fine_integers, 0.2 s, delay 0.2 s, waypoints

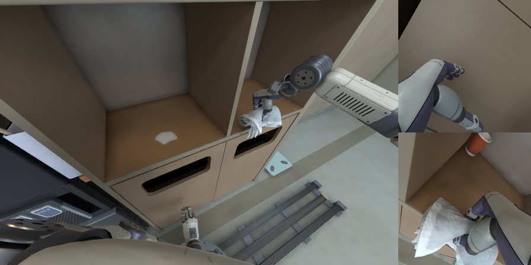R 602 -135 970, -4 -5 -100, 78 62 -6, 13, tips 15 21 124, 21 49 125, 4 48 126, -13 48 122, -28 49 109. L 280 105 442, 41 43 -81, -85 -16 -51, 96, tips 15 12 123, 21 -106 124, 4 -106 125, -13 -107 122, -28 -104 102. Base. Head 11 46. Camera 129 16 1313, 68 14 -72, 20 -98 0
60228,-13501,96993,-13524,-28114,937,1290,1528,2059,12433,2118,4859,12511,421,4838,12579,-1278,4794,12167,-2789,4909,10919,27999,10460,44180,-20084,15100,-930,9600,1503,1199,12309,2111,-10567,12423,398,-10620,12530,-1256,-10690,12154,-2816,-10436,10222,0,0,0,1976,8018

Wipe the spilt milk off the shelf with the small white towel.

49395,-10368,96985,-13358,-28043,1134,0,2058,6943,10316,1794,2391,11220,532,3413,11752,-1255,4688,12119,-2781,4905,10919,28015,10452,44164,-20111,15101,-879,9600,1503,1195,12310,2112,-10563,12425,398,-10617,12531,-1257,-10692,12153,-2817,-10435,10224,-5,5,-1,1987,8018
